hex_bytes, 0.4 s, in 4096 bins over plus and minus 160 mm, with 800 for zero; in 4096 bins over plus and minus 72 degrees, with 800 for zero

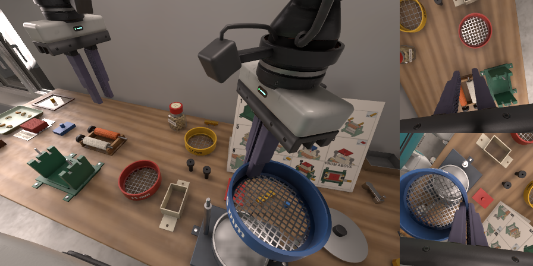R 94 238 166, 1 100 0, -23 0 97, 4. L -257 213 373, 0 100 0, -44 0 -90, 24. Base. Head 17 43. Camera 515, 0 68 73, 100 0 0

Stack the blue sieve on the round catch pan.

8568107F67FC805827FFF800800800800800800D08800800800800800
